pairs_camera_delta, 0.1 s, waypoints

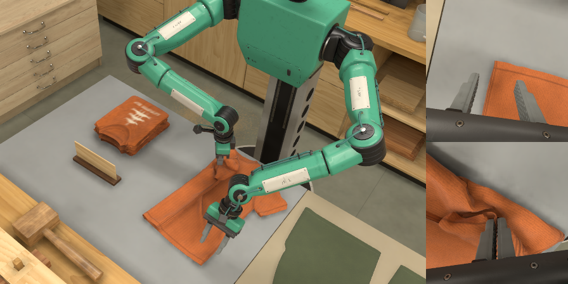R 25 68 1703, -8 69 72, -4 -72 69, 3. L -5 311 1417, -40 84 37, -80 -51 30, 50. Base. Camera 1304, 8 -69 -72

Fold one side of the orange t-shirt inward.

R: position x=-4 y=-13 z=-8 rotation rx=+0.4 ry=-0.5 rz=+0.6 grip=-3 | L: position x=+0 y=+0 z=+0 rotation rx=+0.3 ry=-0.1 rz=+0.2 | base forward=+0 left=+0 turn_left=+0.0
